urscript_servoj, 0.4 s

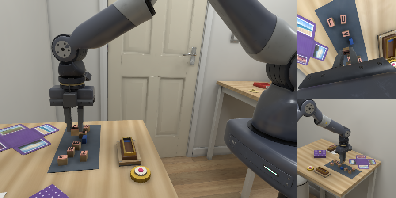R joints 21 60 62 0 58 76, 591 -205 62, -1 0 -100, -99 13 1, 21. Torso joints 526. Camera 540 346 322, -28 -91 -30, -96 27 6
servoj([0.3690, 1.0467, 1.0814, 0.0007, 1.0196, 1.3312])
rq_move(207)
set_torso([0.526])

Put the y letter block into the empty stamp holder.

servoj([0.3272, 0.8153, 1.5352, 0.0192, 0.7527, 1.3209])
rq_move(232)
